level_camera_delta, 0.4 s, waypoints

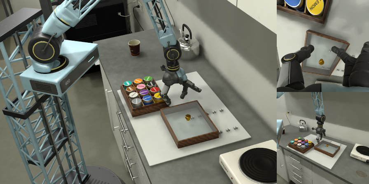R 79 1084 1477, 2 100 2, 87 -3 49, 57, tips 0 -41 176, 30 125 157, 0 39 178, -30 123 158. Base. Camera 1204, -6 57 82, 100 10 0

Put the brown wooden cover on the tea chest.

R552506408499528500501t500499500i500500501m500500500r500502499 B500500500
